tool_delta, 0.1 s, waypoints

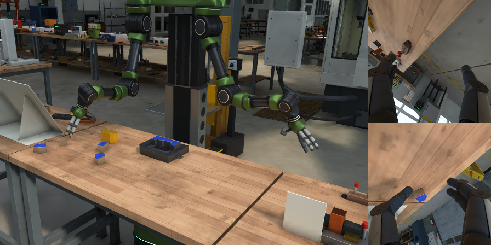R -565 622 1654, -38 85 -36, 20 -30 -93, 69, tips 0 -44 146, 12 43 147, -12 42 147. L 582 595 1453, 46 77 -45, 11 46 88, 126, tips 0 75 145, 12 -74 147, -12 -74 147. Base. Camera 1621, 1 32 95, 100 -2 0

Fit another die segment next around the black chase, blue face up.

R436485533512503485501t500499500i500500500m500501500 L500500500499501500500 B500500500
